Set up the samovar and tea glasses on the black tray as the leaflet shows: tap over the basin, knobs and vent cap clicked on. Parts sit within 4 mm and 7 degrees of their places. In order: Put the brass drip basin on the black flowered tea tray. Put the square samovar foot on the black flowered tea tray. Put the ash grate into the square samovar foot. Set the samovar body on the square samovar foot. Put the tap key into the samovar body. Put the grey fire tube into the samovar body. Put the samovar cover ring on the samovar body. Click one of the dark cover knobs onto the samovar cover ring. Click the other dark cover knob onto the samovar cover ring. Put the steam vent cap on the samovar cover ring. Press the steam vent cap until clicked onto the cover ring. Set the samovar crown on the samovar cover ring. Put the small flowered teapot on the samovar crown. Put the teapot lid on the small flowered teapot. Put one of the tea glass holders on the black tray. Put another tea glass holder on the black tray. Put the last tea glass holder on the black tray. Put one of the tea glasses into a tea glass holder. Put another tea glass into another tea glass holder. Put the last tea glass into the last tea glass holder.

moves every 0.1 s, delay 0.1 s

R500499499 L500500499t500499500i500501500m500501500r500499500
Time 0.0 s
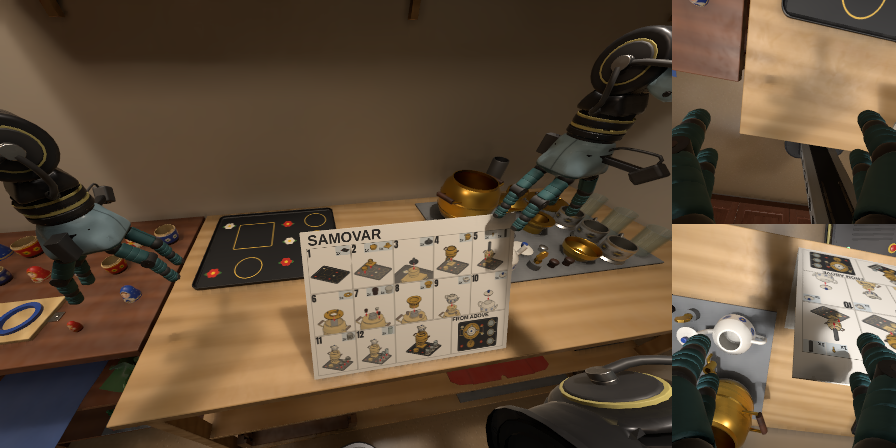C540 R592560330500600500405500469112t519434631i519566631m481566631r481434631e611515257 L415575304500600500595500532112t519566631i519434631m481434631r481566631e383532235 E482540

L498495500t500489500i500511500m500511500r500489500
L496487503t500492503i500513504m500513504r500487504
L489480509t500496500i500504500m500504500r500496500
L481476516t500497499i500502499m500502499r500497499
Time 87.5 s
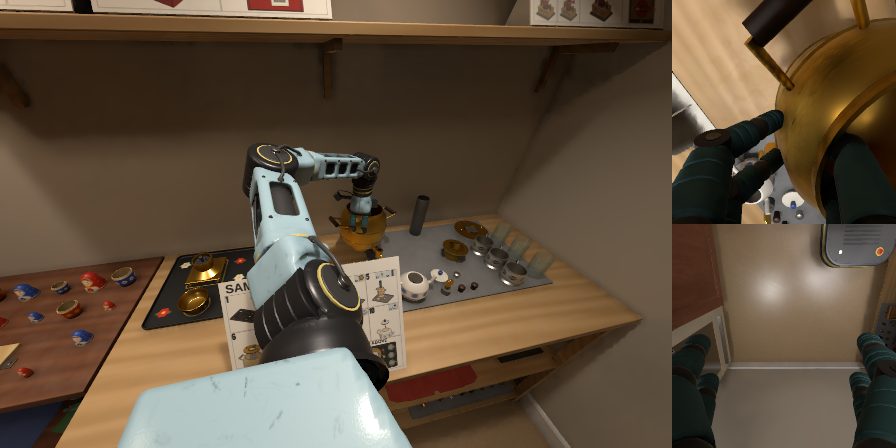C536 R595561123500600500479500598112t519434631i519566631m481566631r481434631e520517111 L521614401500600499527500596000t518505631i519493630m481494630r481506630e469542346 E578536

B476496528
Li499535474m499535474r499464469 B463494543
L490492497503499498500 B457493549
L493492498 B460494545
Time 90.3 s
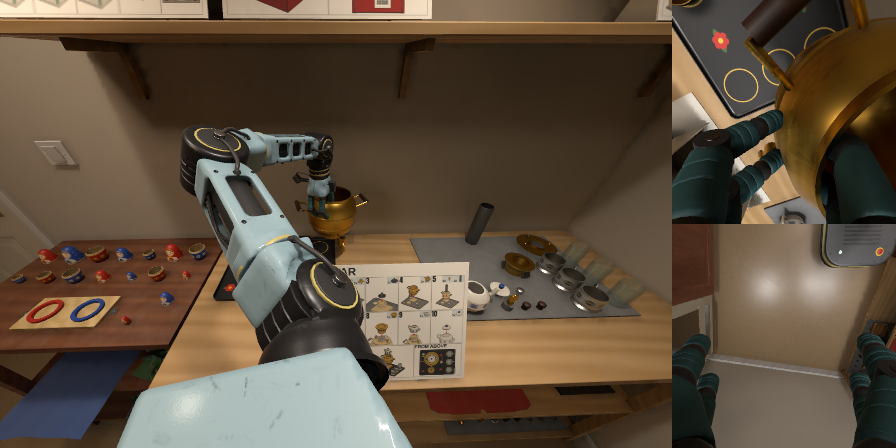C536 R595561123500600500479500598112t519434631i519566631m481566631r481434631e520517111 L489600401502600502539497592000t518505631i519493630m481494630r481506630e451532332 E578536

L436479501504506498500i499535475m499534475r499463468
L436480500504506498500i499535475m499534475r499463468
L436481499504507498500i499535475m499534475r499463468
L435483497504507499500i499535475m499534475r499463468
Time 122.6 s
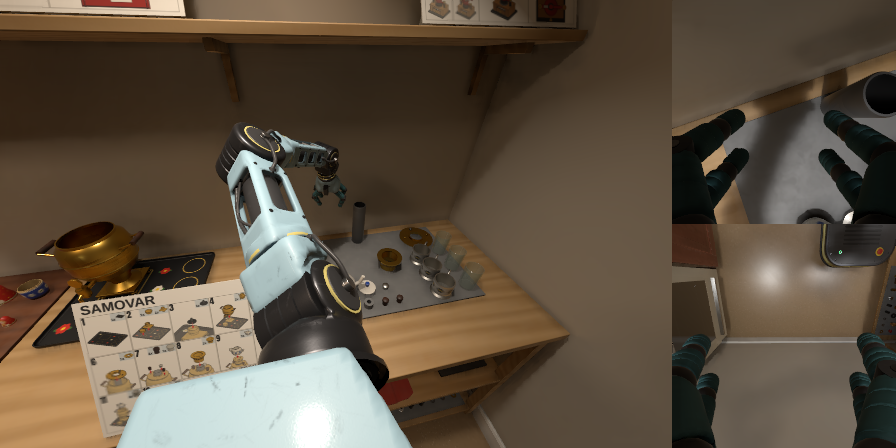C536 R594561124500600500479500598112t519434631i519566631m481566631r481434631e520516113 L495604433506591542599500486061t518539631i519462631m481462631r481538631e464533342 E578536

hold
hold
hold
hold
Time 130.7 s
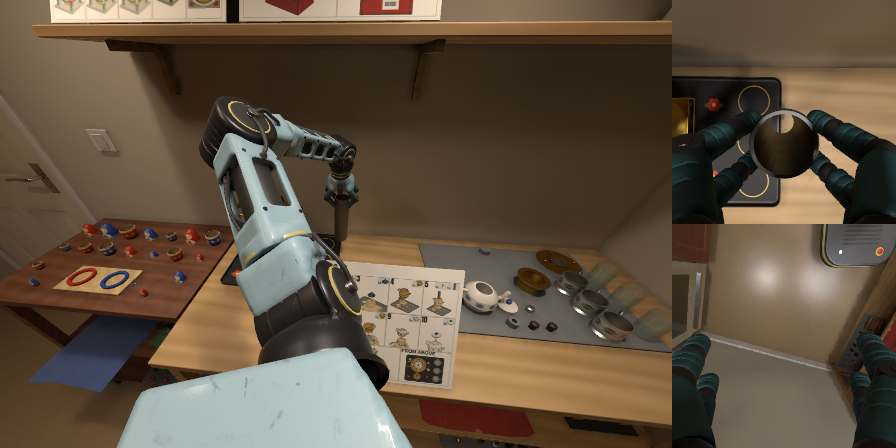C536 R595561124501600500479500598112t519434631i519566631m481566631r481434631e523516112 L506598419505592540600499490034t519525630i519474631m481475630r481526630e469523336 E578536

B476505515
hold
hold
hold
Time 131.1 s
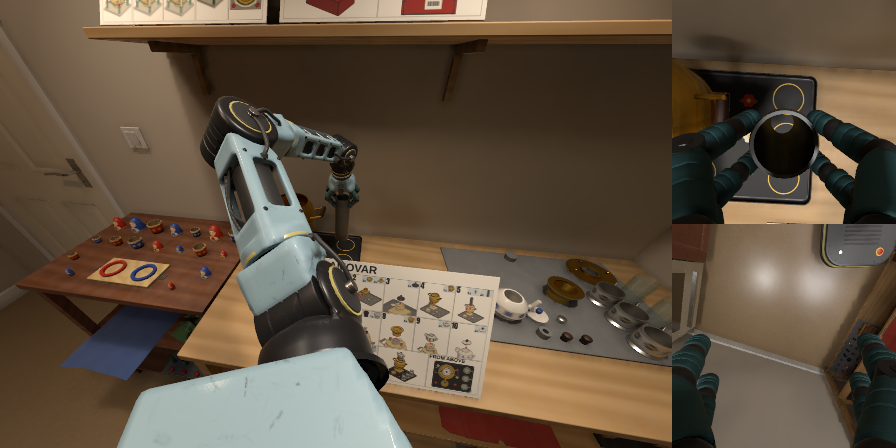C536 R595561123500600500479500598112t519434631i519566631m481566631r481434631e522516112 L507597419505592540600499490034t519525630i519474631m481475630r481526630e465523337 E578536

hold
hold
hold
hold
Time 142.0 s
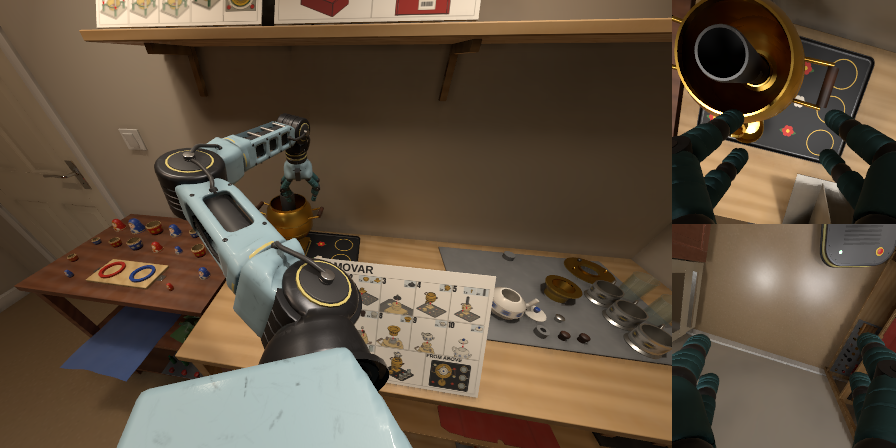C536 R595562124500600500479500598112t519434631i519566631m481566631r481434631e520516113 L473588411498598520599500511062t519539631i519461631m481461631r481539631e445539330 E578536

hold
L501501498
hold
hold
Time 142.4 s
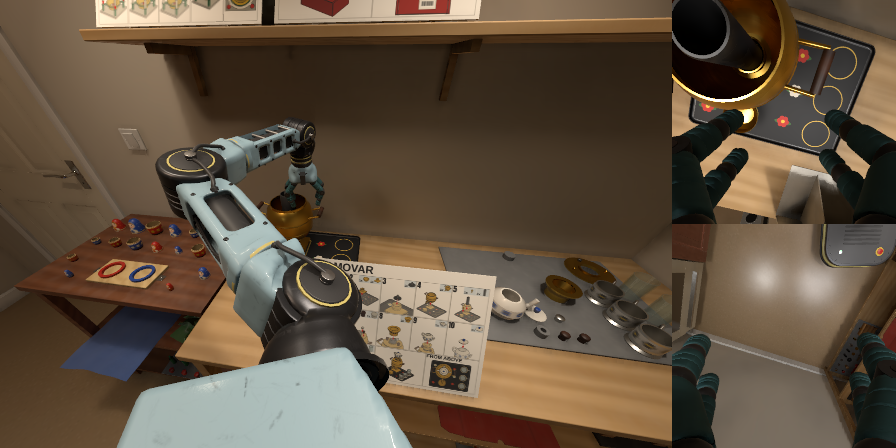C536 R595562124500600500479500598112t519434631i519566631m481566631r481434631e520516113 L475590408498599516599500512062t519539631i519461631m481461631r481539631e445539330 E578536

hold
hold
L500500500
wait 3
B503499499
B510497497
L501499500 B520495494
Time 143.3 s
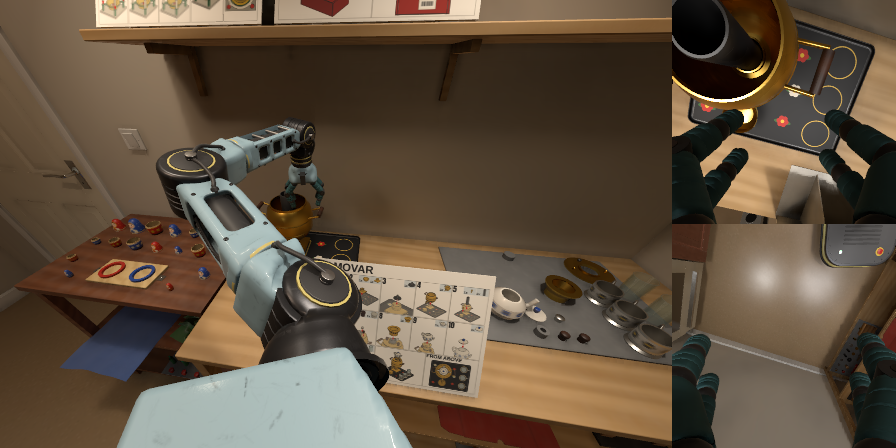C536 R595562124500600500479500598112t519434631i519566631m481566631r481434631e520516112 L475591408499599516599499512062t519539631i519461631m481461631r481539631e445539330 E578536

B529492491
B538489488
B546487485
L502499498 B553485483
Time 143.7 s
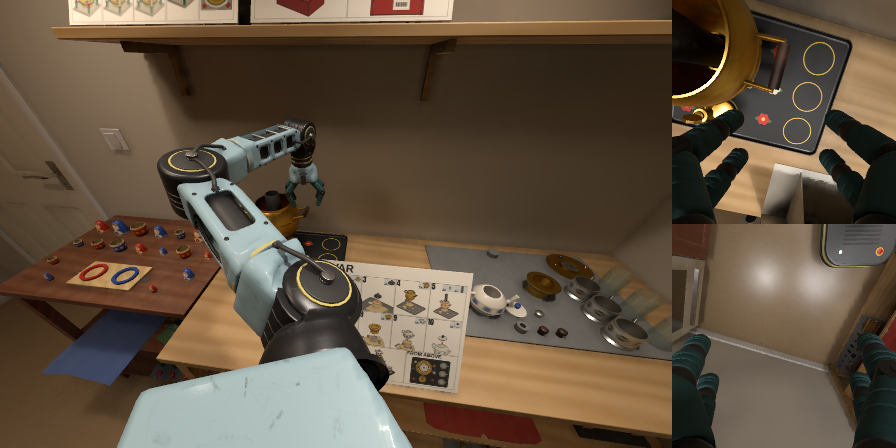C536 R595561124500600500479500598112t519434631i519566631m481566631r481434631e522516112 L476591408499599516599499512062t519539631i519461631m481461631r481539631e446539330 E578536

B557483482
B560482481
B562482481
B563482481
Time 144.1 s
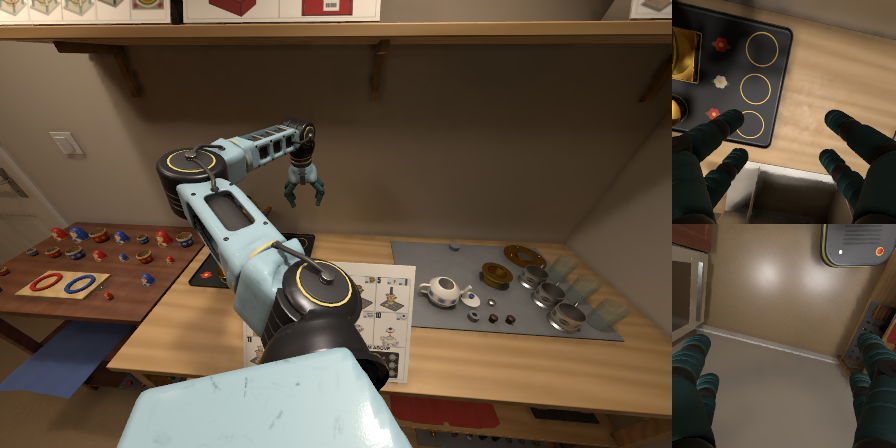C536 R595562124500600500479500598112t519434631i519566631m481566631r481434631e520516112 L475591408499599516599499512062t519539631i519461631m481461631r481539631e445539330 E578536

B561482481
B558483481
B553485483
B547487485
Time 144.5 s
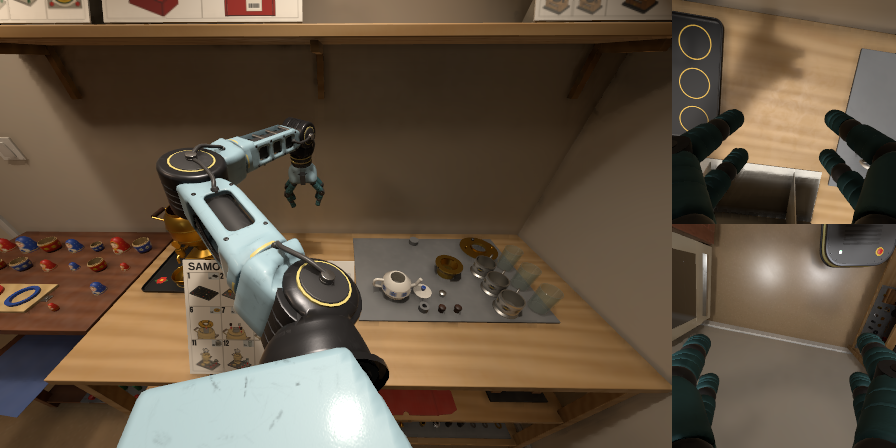C536 R595562124500600500479500598112t519434631i519566631m481566631r481434631e519516112 L475590408498599516599500512062t519539631i519461631m481461631r481539631e444539330 E578536

B540489488
B531491490
B522494493
B512497496
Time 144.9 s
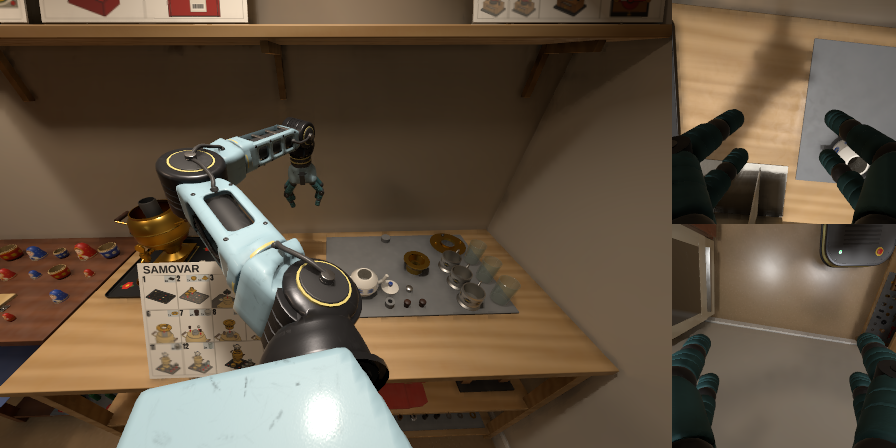C536 R594562124500600500479500598112t519434631i519566631m481566631r481434631e518516112 L475590408498599516599500512062t519539631i519461631m481461631r481539631e443539330 E578536

B505499499
B507500498
B516500495
B526500493
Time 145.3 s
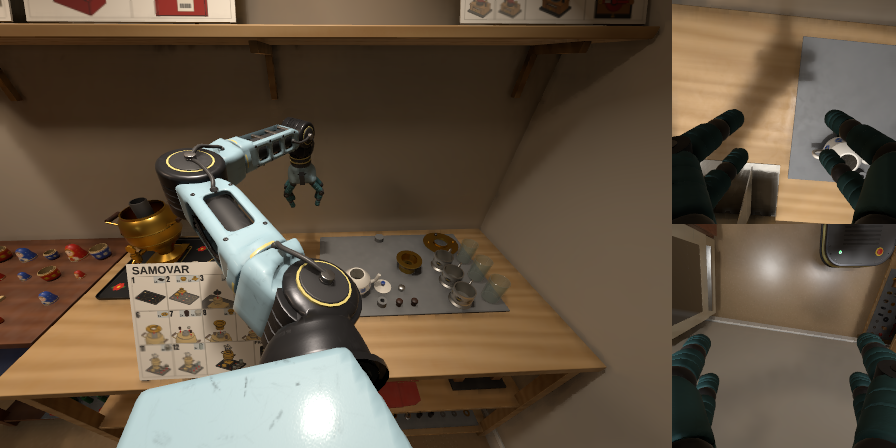C536 R595561124500600500479500598112t519434631i519566631m481566631r481434631e520517113 L475590408499599516599499512062t519539631i519461631m481461631r481539631e446539330 E578536

B535500491
B543499488
B549499486
B554499485
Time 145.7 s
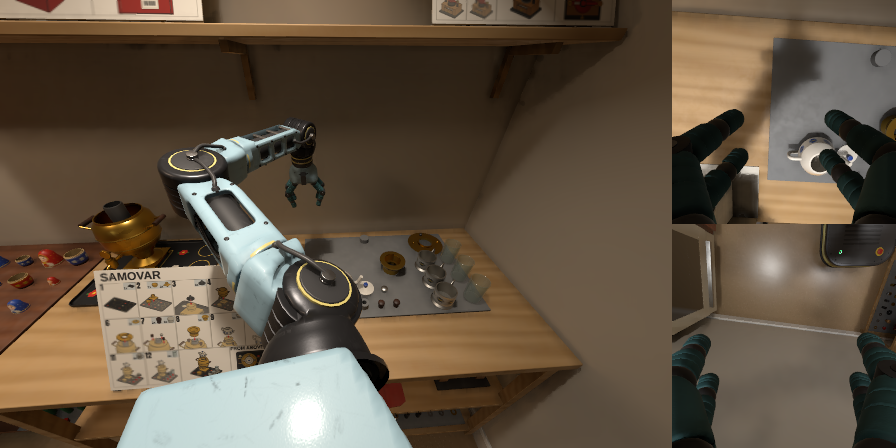C536 R595562124500600500479500598112t519434631i519566631m481566631r481434631e523516113 L476591409499599516599499512062t519539631i519461631m481461631r481539631e449539331 E578536

B559499484
B562499483
B563499482
B562499482
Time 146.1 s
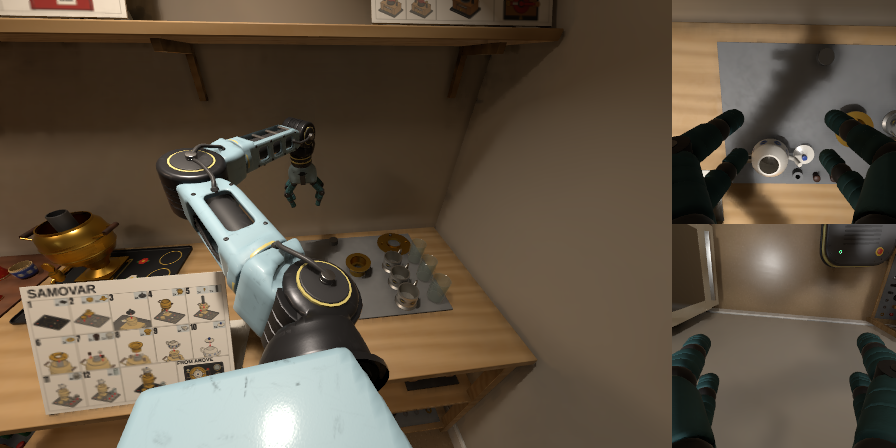C536 R595562124500600500479500598112t519434631i519566631m481566631r481434631e521516113 L475590408499599516599499512062t519539631i519461631m481461631r481539631e446539330 E578536

B561499483
B559499483
B554499484
B548500486
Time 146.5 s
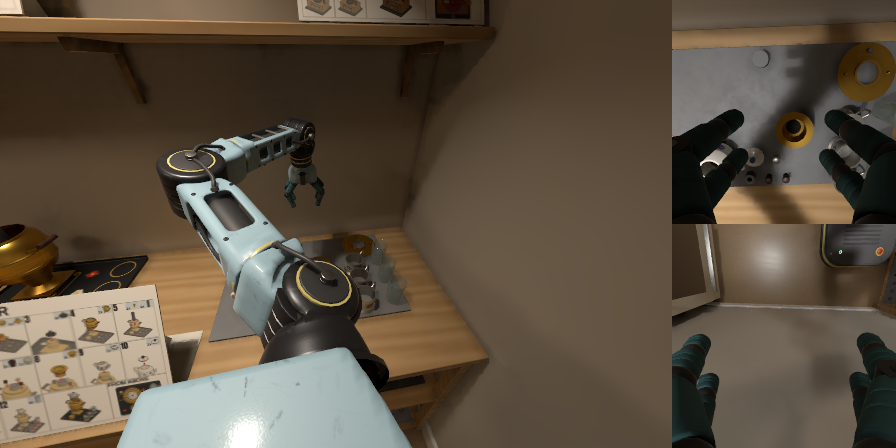C536 R595562124500600500479500598112t519434631i519566631m481566631r481434631e522516113 L475591408498599516599500512062t519539631i519461631m481461631r481539631e448539331 E578536

B542500489
B535500491
B526500493
B517500495
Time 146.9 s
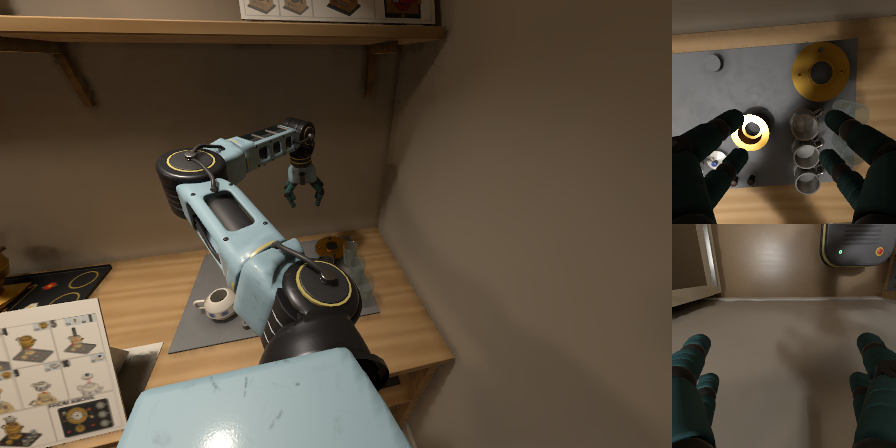C536 R594562124500600500479500598112t519434631i519566631m481566631r481434631e520516113 L475590408498599516599500512062t519539631i519461631m481461631r481539631e446539330 E578536

B508499498
hold
hold
hold
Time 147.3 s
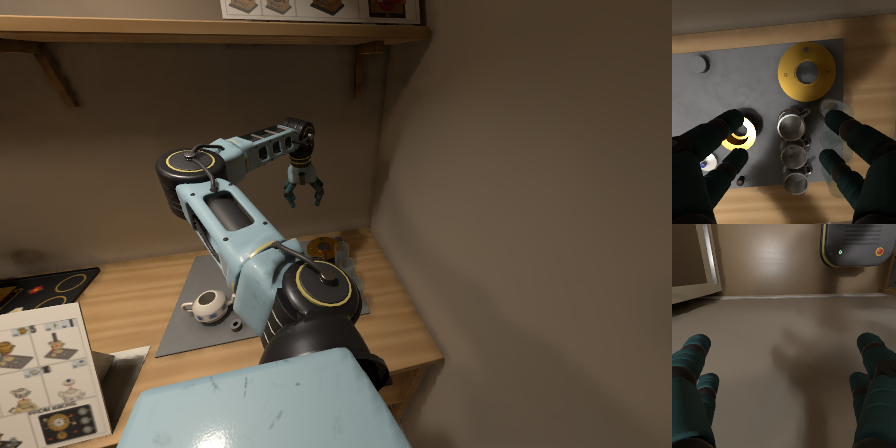C536 R594562124500600500479500598112t519434631i519566631m481566631r481434631e519516112 L475590408498599516599500512062t519539631i519461631m481461631r481539631e444539329 E578536

hold
hold
hold
hold
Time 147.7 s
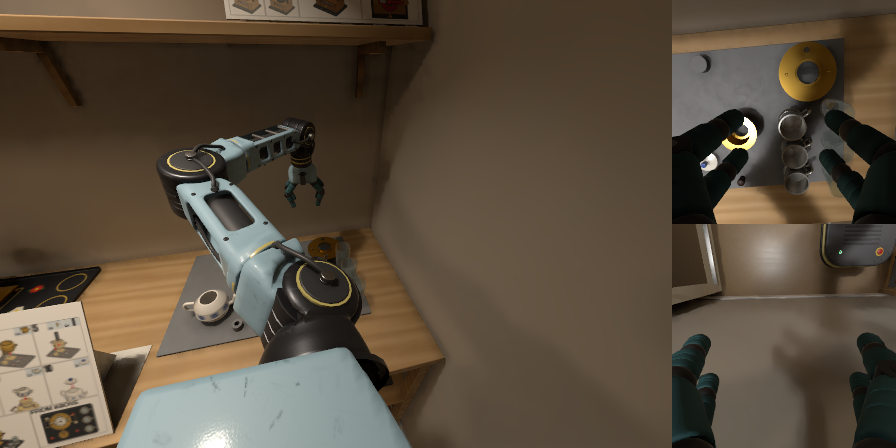C536 R595562124500600500479500598112t519434631i519566631m481566631r481434631e520516112 L475591408498599516599500512062t519539631i519461631m481461631r481539631e445539330 E578536

hold
R499501499 L499501499
R500506499e500506500 L500505500e500506500
R500513500e500513500 L500512500e500513500
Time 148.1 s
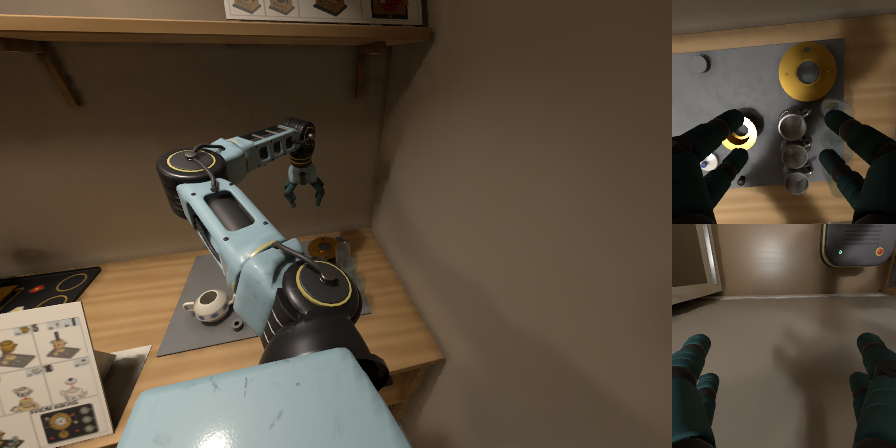C536 R595562124500600500479500598112t519434631i519566631m481566631r481434631e520516113 L475591408498599516599500512062t519539631i519461631m481461631r481539631e445539330 E578536

R500521500e500521500 L500521499e500521500
R500528500e500526499 L500528499e500525500
R500532499e500528499 L500531499e500527500
R500532499e500528499 L500531499e500528500
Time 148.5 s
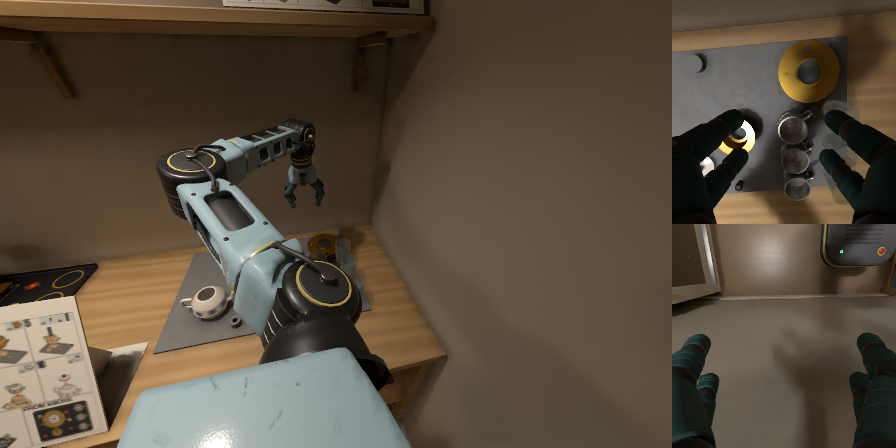C536 R595562124500600500479500598112t519434631i519566631m481566631r481434631e520517112 L475591408498599516599500512062t519539631i519461631m481461631r481539631e445539330 E578536

R500529499e500527500 L500528499e500527500
R500526499e500526500 L500526500e500527500
R500524499e500525500 L500524500e500526500
R500524499e500525500 L500524500e500525500
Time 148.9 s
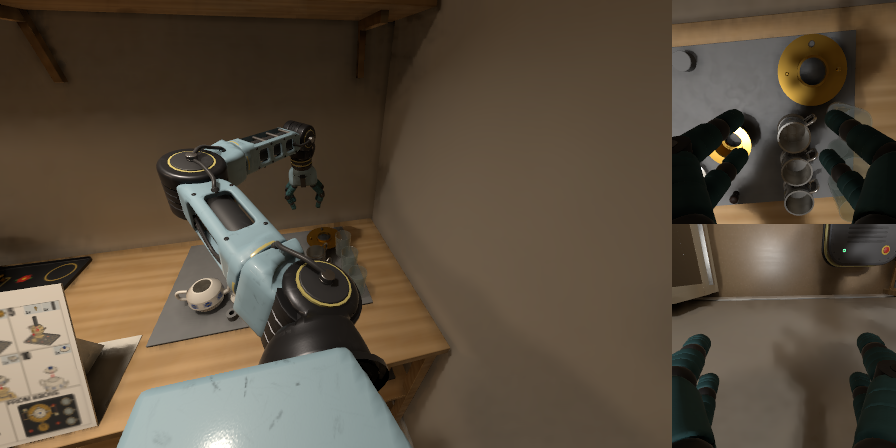C536 R595564124500600500479500598112t519434631i519566631m481566631r481434631e520518112 L475592408498599516599500512062t519539631i519461631m481461631r481539631e445540330 E578536

R500525499e500525500 L500524499e500525500
R500525500e500525500 L500525499e500525500
R499524500e500525501 L500523499e500525500
R499519500e500524502 L499519500e501524500
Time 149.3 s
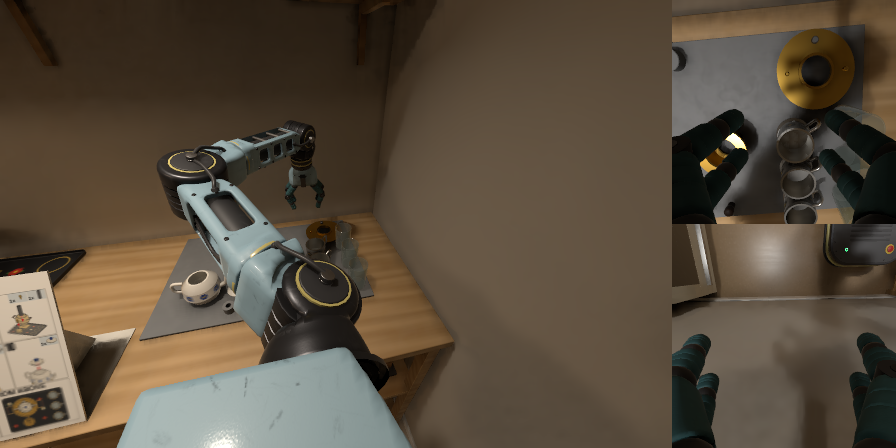C536 R595564124500600500479500598112t519434631i519566631m481566631r481434631e520517112 L475592408498599516599500512062t519539631i519461631m481461631r481539631e445539330 E578536

R500512499e500517501 L499511500e501517500
R500505499
hold
hold
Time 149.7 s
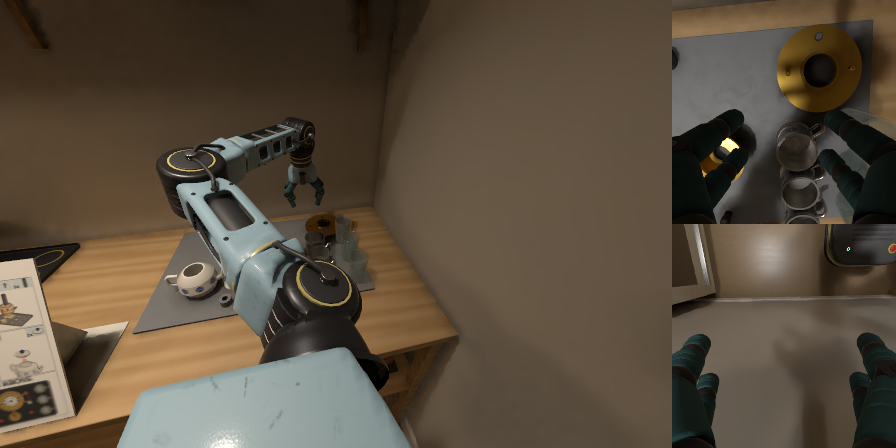C536 R595561124500600500479500598112t519434631i519566631m481566631r481434631e520516113 L475590408498599516599500512062t519539631i519461631m481461631r481539631e445539330 E578536

hold
Lt500502501i500498501m500497501r500503501
Lt500510502i500489502m500489502r500511502
Lt500520502i500480502m500480501r500520502
Lt500521500i500477500m500477499r500523500
Lt499517498i500482498m500482498r500518498
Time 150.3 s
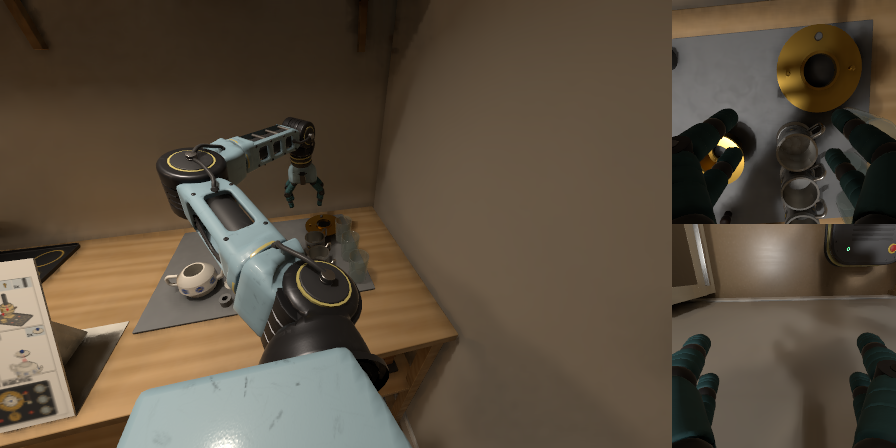C536 R595562124500600500479500598112t519434631i519566631m481566631r481434631e520516113 L475590408498599516599500512073t519545632i519456632m481455632r481545632e445539330 E578536

Lr500510498
Li500495499
hold
Lt500497500i500504500m500504500r500496500
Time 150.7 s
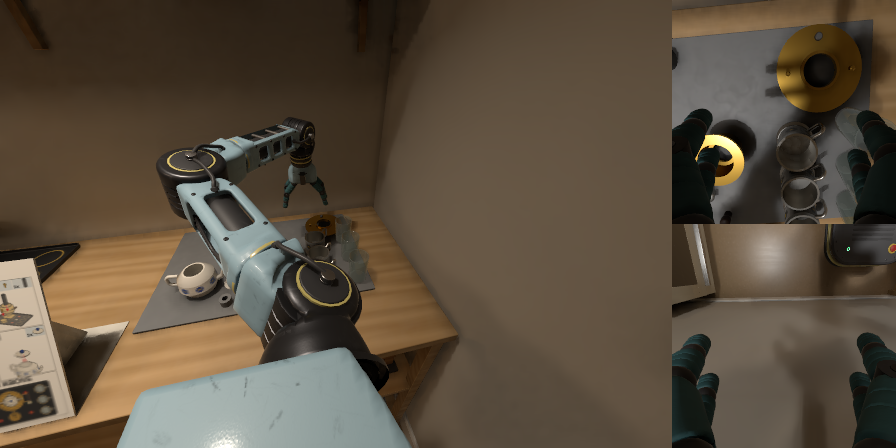C536 R595562124500600500479500598112t519434631i519566631m481566631r481434631e520516113 L475590408498599516599500512112t518566631i519434631m481435631r481565631e445539330 E578536

L504500503499499500500t500487500i500512500m500512500r500488500
L509501508497498500500i500512500m500512500r500488500
L517509518494497499500t500488500i500511500m500511500r500489500
L524520527492495499500t500488499i500511500m500511500r500489500
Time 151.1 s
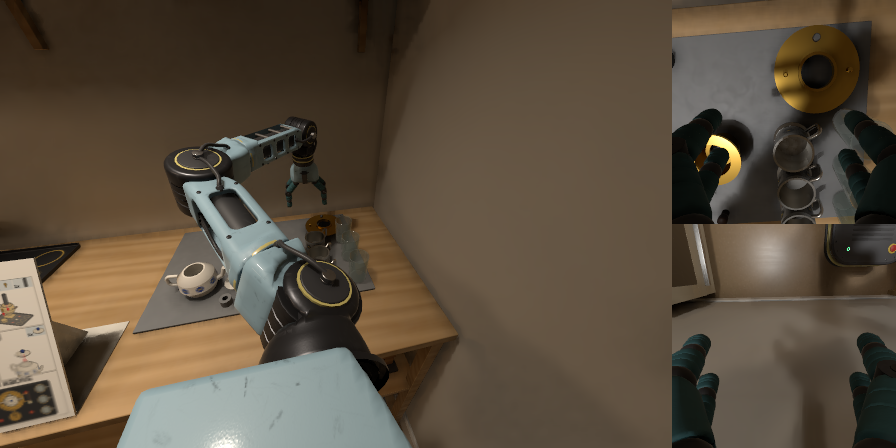C536 R595562124500600500479500598112t519434631i519566631m481566631r481434631e520516113 L477591410499599514599500514093t518554631i519445631m481445631r481555631e447539332 E578536

L527529533491495499500t500488494i500511498m500511497r500489497
L527534536492495499500t500488489i500511493m500511492r500489492
L521534529494496499500t500494491i500511489m500509491r500491491
L514530520496496500500t500497494i500506491m500506491r500494491
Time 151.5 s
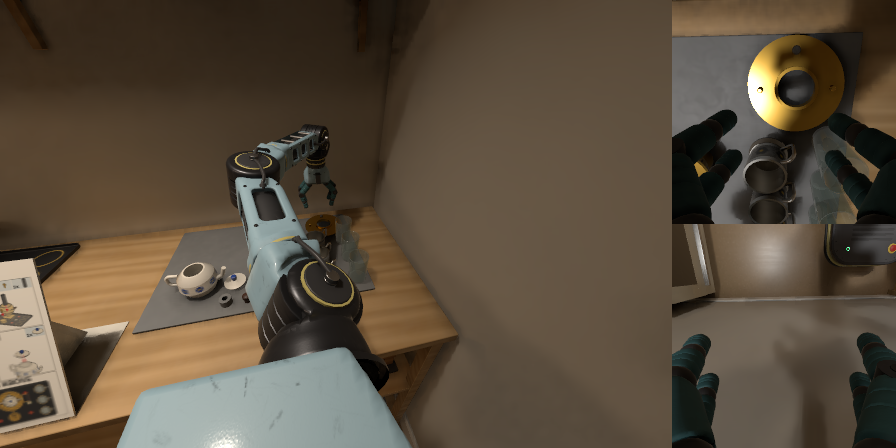C536 R595562124500600500479500598112t519434631i519566631m481566631r481434631e520516112 L485600421500600503598499519066t518539624i519457628m481458627r481542627e462545344 E578536

L507520511t500499500i500503500m500503500r500497500
L503510505t500494498i500507500m500508499r500492499
Lt500500499i500501497m500501497r500499497
Li500500496m500500496r500500496
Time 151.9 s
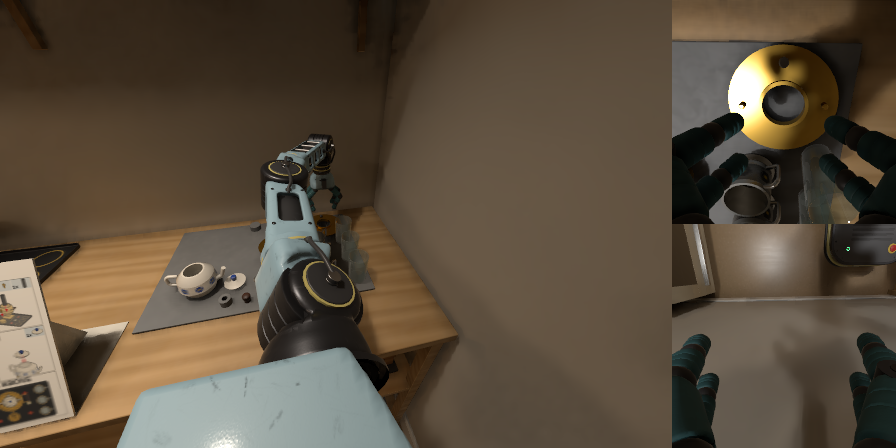C536 R595562124500600500479500598112t519434631i519566631m481566631r481434631e520516112 L488607425500600500598500522055t518535620i519464624m481464623r481536623e474551350 E578536

Lr500503497
hold
L499503499
L499512500
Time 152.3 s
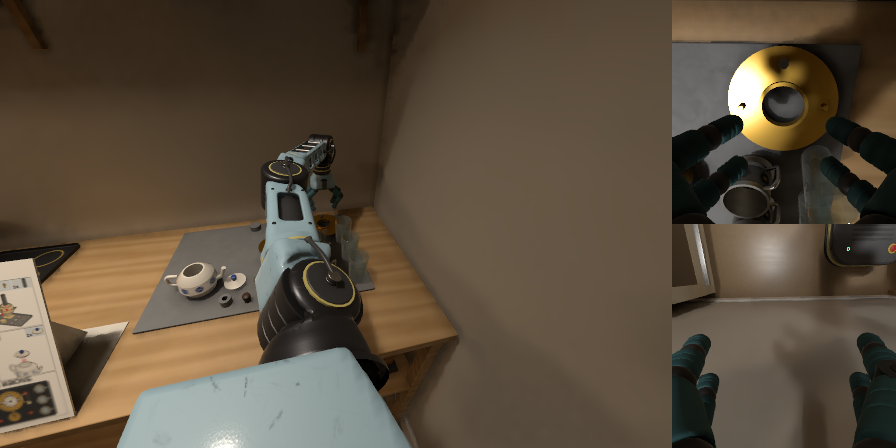C536 R595562124500600500479500598112t519434631i519566631m481566631r481434631e520516112 L488607425500600500598500522059t518538620i519463620m481463620r481537620e474551350 E578536

L498521500500500499500
L499528500
L499532500
L499533499
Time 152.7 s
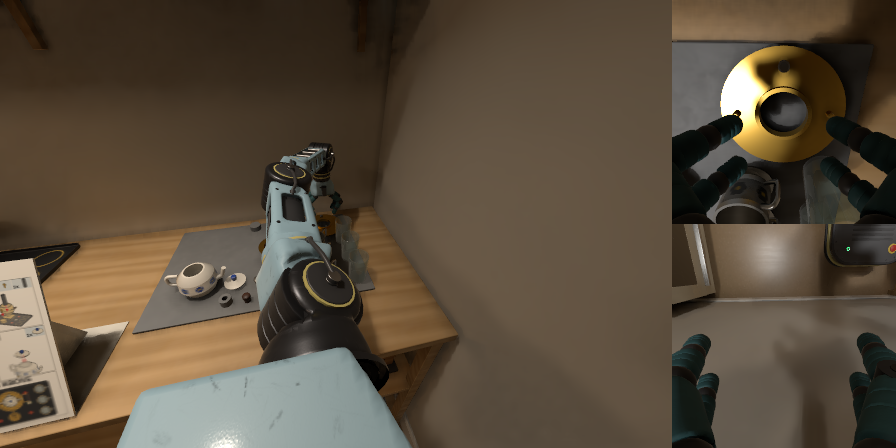C536 R595562124500600500479500598112t519434631i519566631m481566631r481434631e520516112 L488613425500600500598500522059t518538620i519462620m481463620r481538620e475552350 E578536

L499532499500500500500
L500528499
L500522500t500489491i500511491m500511491r500489491
L499514500t500487490i500512490m500512490r500488490
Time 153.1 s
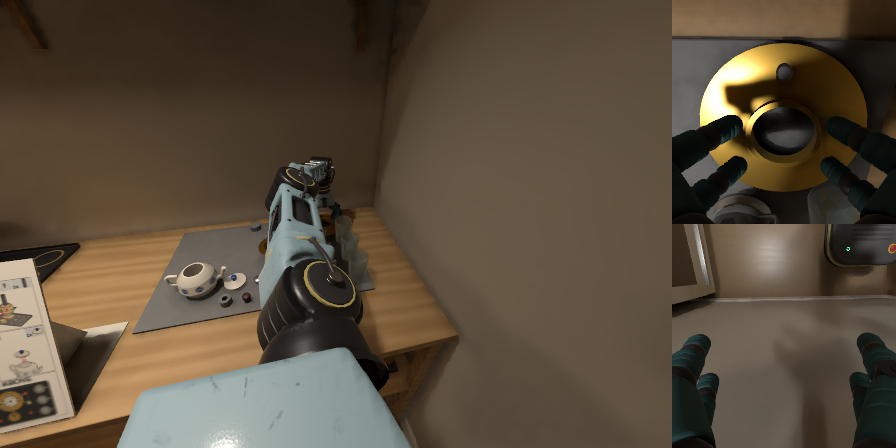C536 R595562124500600500479500598112t519434631i519566631m481566631r481434631e520516112 L488626425501600500598500522059t518538619i519463620m481463620r481537620e477555351 E578536

L499507500i500511491m500511491r500489491
L500504499t500500501i500500501m500500501r500500501
Lt500498501i500503501m500504500r500496501
L500504499t500497500i500504501m500505500r500495500
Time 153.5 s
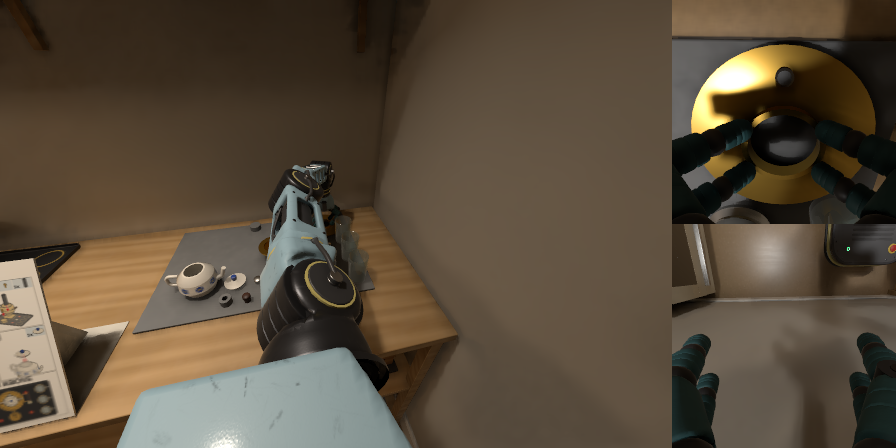C536 R595562124500600500479500598112t519434631i519566631m481566631r481434631e520517113 L488628426501600500597499522042t519529613i519471614m481471613r481529613e479557352 E578536

L500502499t500494497i500508497m500508497r500492497
L500495500m500509496r500491496
L500489500t500493496i500509496m500510496r500490496
L499484500
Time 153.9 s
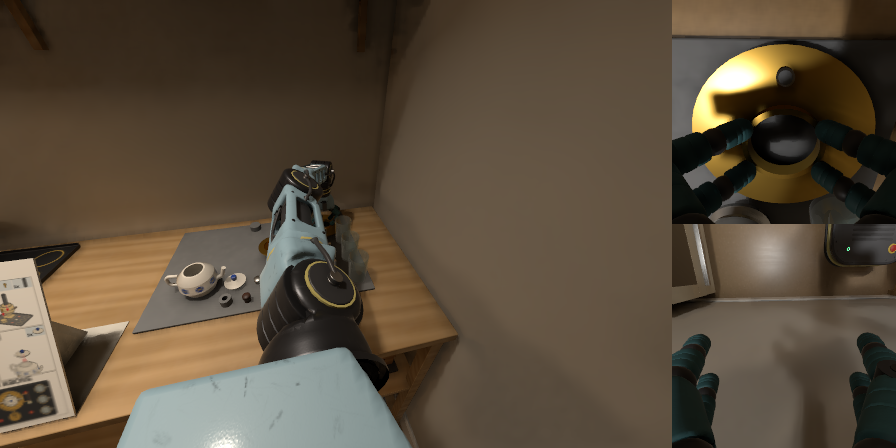C536 R595562124500600500479500598112t519434631i519566631m481566631r481434631e520516112 L488627425500600500598500522041t519529613i519471614m481471614r481529614e479556351 E578536

L499482499t500492496i500511495m500512495r500489495
L499482498
L500484498i500513495m500514494r500487495
hold
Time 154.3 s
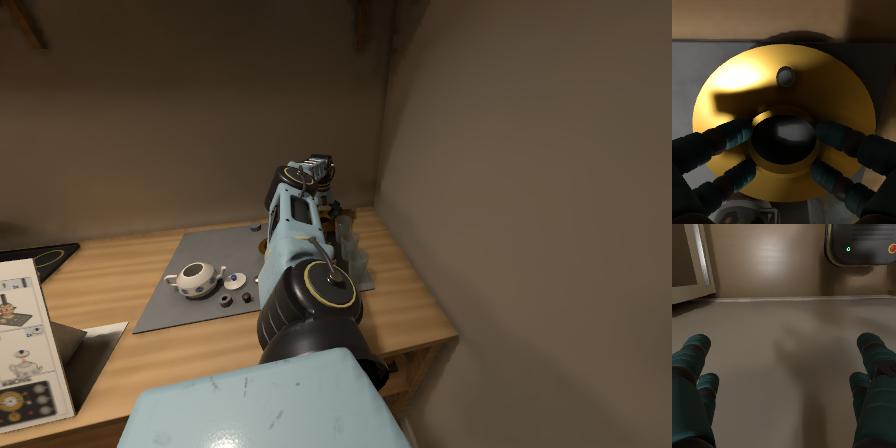C536 R595562124500600500479500598112t519434631i519566631m481566631r481434631e520516112 L488622425500600500598500522041t519528613i519471614m481471614r481529614e477554351 E578536

hold
hold
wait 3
L499498498
hold
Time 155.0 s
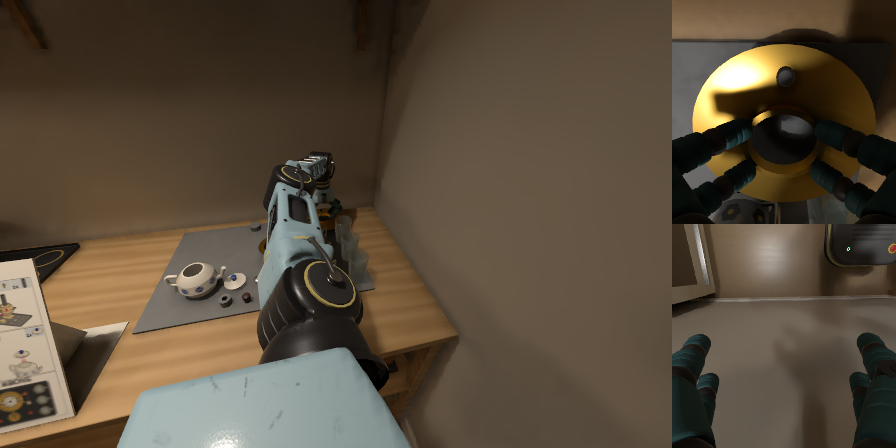C536 R595562124500600500479500598112t519434631i519566631m481566631r481434631e520516112 L488621425500600500598500522041t519528613i519471614m481471614r481529614e476554351 E578536

hold
hold
L500487499
L500476498
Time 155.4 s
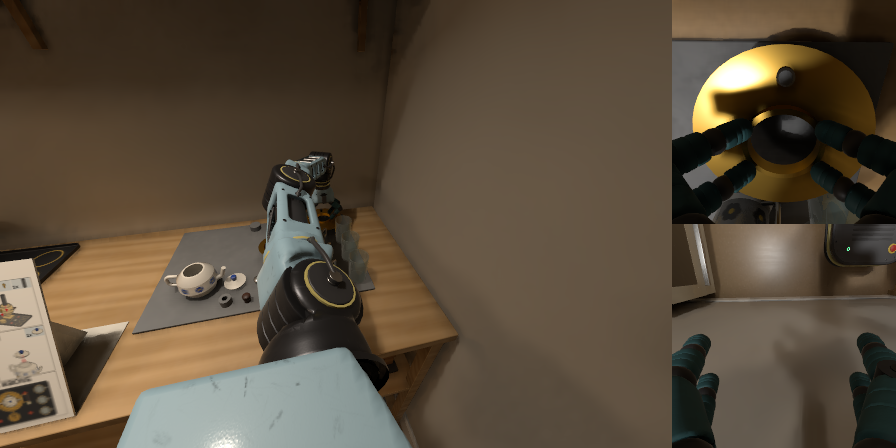C536 R595562124500600500479500598112t519434631i519566631m481566631r481434631e520516112 L488620425500600500598500522041t519528613i519471614m481471614r481529614e476553350 E578536

L498465497
L494461494
L484465483e468485488
L472472471
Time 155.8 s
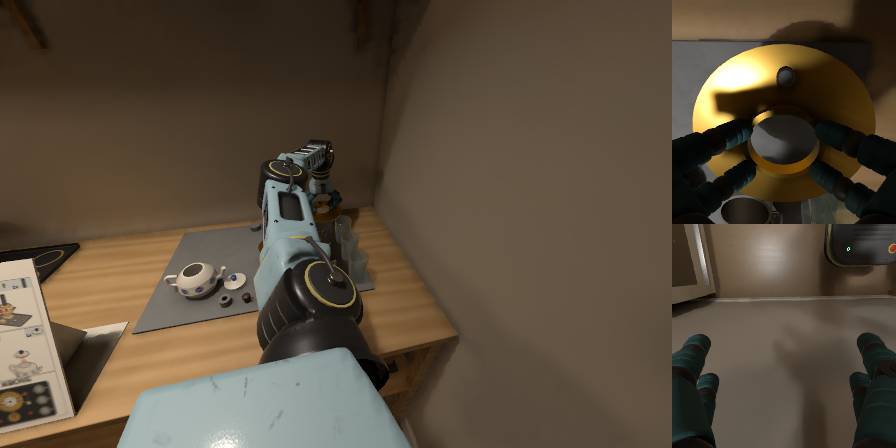C536 R595562124500600500479500598112t519434631i519566631m481566631r481434631e520516112 L487609424500600500598500522041t519528613i519471614m481471614r481529614e473550349 E578536

L462480460
L457484453499500500500
L457485451
L459487452
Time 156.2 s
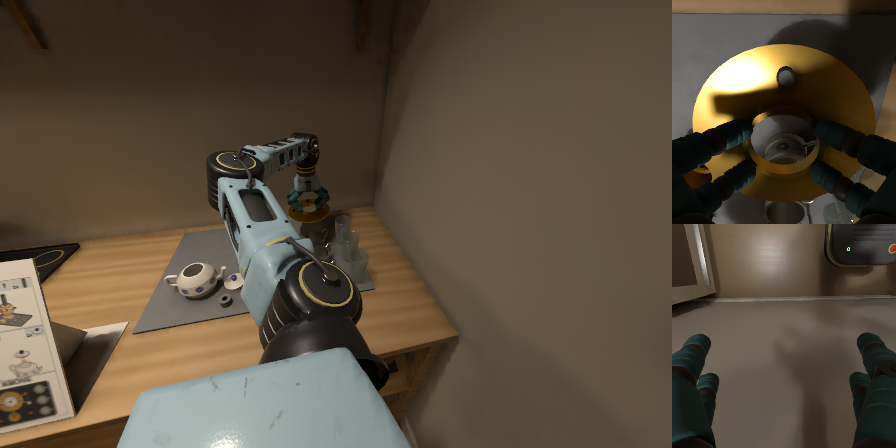C536 R595562124500600500479500598112t519434631i519566631m481566631r481434631e520516112 L475603412500600501598500522041t519528613i519471614m481471614r481529614e456543340 E578536

L465493459e465492464
L472499467
L483502480
L492502490
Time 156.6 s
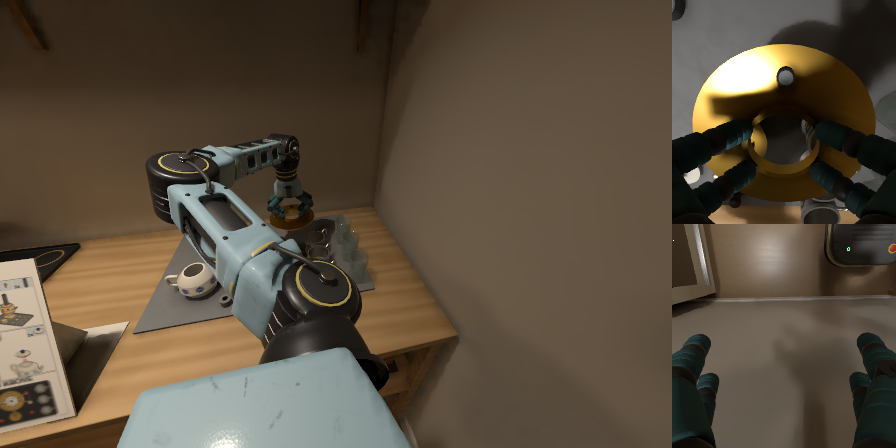C536 R595562124500600500479500598112t519434631i519566631m481566631r481434631e520517113 L464601399500600501598500522041t519528613i519471614m481471614r481529614e442539327 E578536

hold
hold
L500499499499500500500
hold
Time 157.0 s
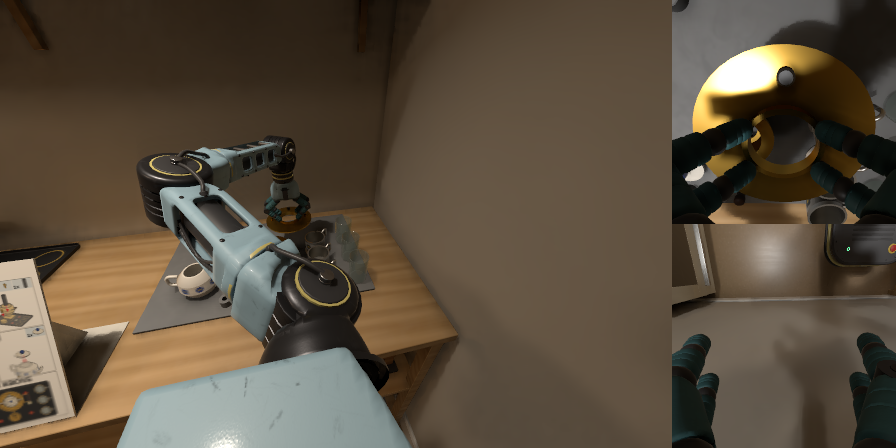C536 R595562124500600500479500598112t519434631i519566631m481566631r481434631e520516112 L462601397500600500598500522041t519528613i519471614m481471614r481529614e440539324 E578536

hold
R500499499 L500497499
R500495499e500495500 L500493499e500495500
R500489499e500488500 L500487499e500488500
R500482499e500481500 L500480499e500481500
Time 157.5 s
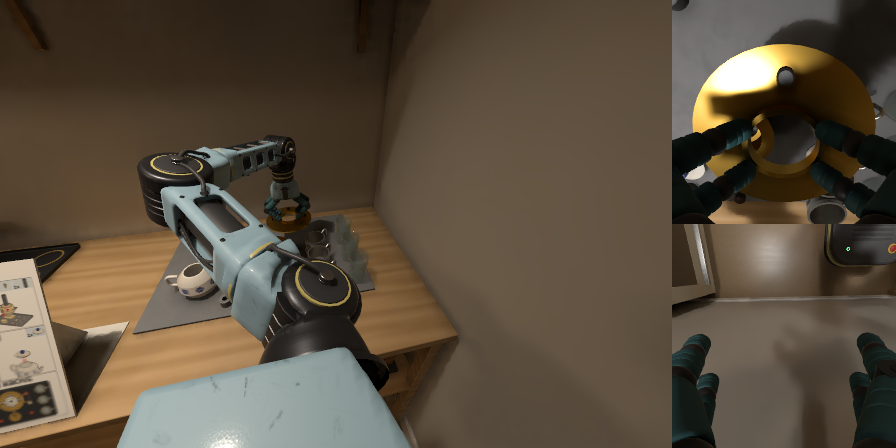C536 R595562124500600500479500598112t519434631i519566631m481566631r481434631e520516112 L462601397500600499598500522041t519528613i519471614m481471614r481529614e441539325 E578536

R500476499e500476500 L500474499e500476500
R500470499e501473501 L500468499e501472500
R500469499e501472501 L500468500e501472500
R500471499e500473501 L500470500t500492498i500513494m500514493e501472500
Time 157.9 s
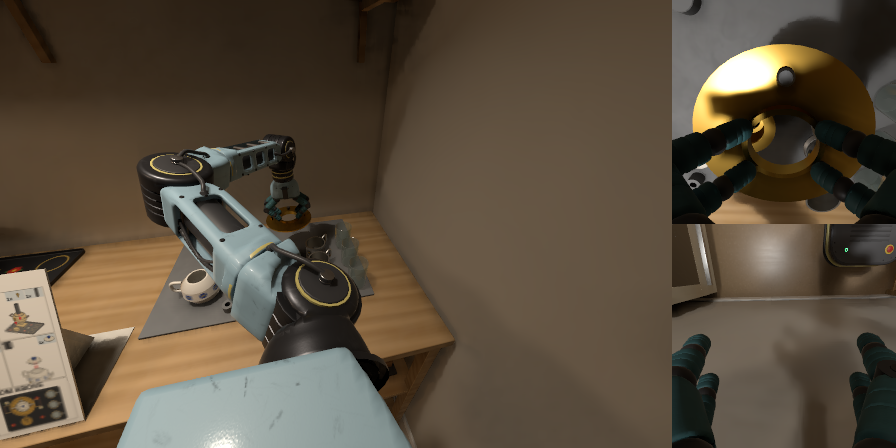C536 R595561124500600500479500598112t519434631i519566631m481566631r481434631e520516113 L462600397500600499598500522041t519528613i519471614m481471614r481529614e441539325 E578536

R500473499e500474500 L500472499e500474500
R500474499e500474500 L500472499e500474500
R500473499e500474500 L500472499e500474500
R500475499e500474500 L500473499e500474500
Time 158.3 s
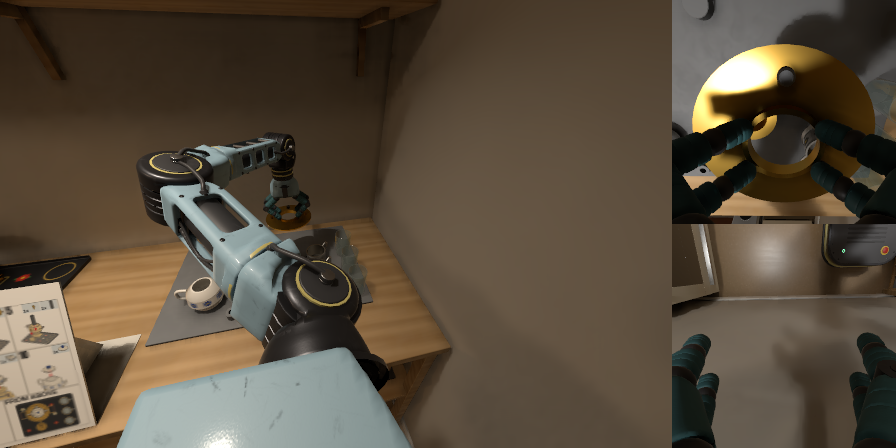C536 R595560124500600500479500598112t519434631i519566631m481566631r481434631e520515113 L462599397500600499598500522041t519529613i519471614m481471614r481529614e441537325 E578536

R500475499e500474500 L500473499e500474500
R500475499e500474500 L500473499e500474500
R500474499e500474500 L500473499e500474500
R500475499e500474500 L500473499e500474500
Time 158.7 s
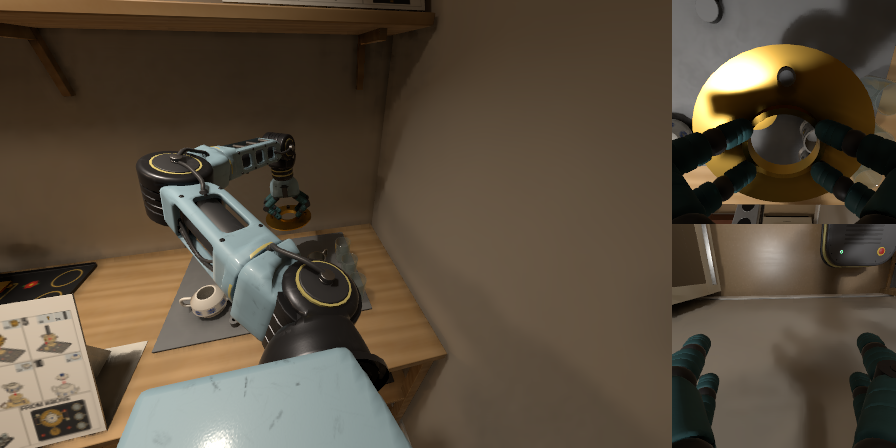C536 R595560124500600500479500598112t519434631i519566631m481566631r481434631e520516113 L462599397500600499598500522041t519529613i519471614m481471614r481529614e441538325 E578536

R500476499e500474500 L500474499e500474500
R500475499e500474500 L501473500e500474500
R501474499e501474500 L501473500e500474500
R501474499e501474500 L500473499e500474500
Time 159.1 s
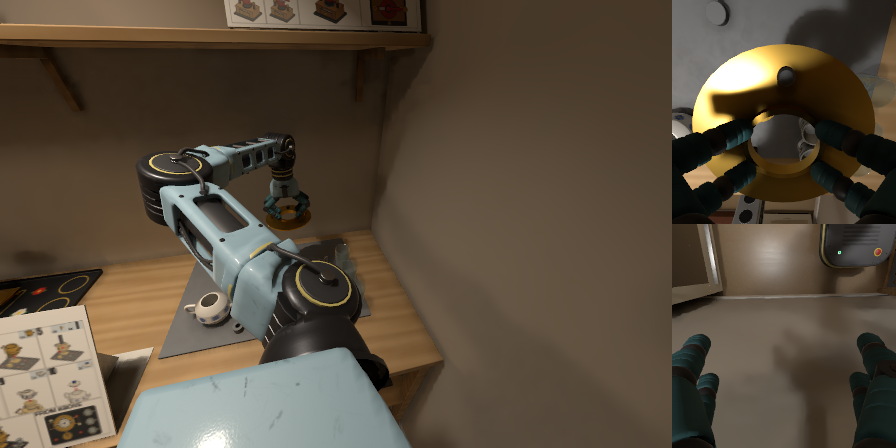C536 R595560124500600500479500598112t519434631i519566631m481566631r481434631e520516113 L462599397500600499598500522041t519529613i519471614m481471614r481529614e441538325 E578536

R500477499e500475499 L500476499e500474500
R500481499e499476499 L500480499e500476500
R500487499e499483499 L500486499e500483501
L500492499
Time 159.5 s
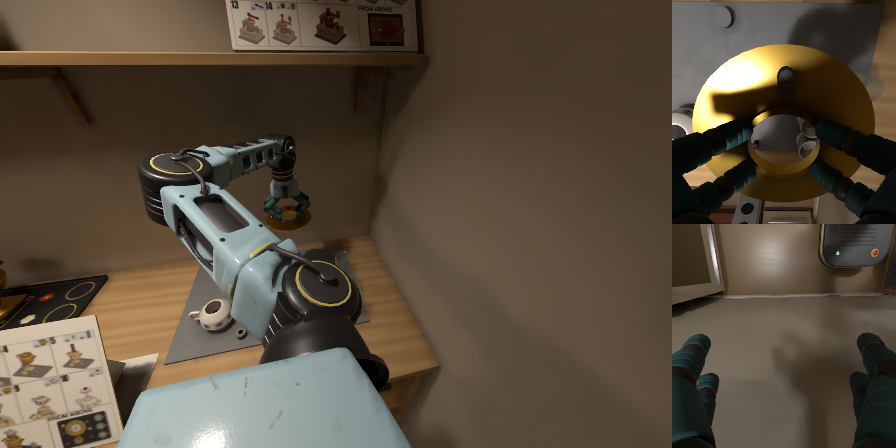C536 R595561124500600500479500598112t519434631i519566631m481566631r481434631e520516113 L462600397500600499598500522041t519529613i519471614m481471614r481529614e441539325 E578536

hold
hold
hold
R500500499 B498500500
